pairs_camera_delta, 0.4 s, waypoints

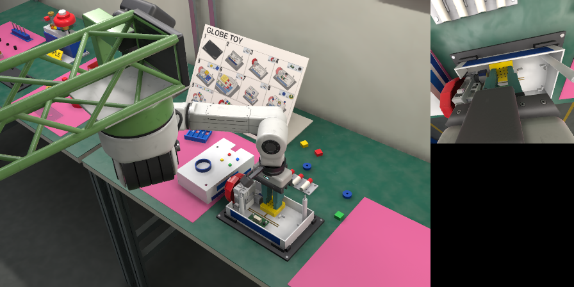R 158 157 1402, 8 76 64, 74 39 -55, 24. Base. Camera 1068, -8 -77 -64

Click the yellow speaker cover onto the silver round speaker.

position x=+1 y=+11 z=+9 rotation rx=+0.0 ry=-0.1 rz=-0.8 | base forward=+0 left=+0 turn_left=+0.0
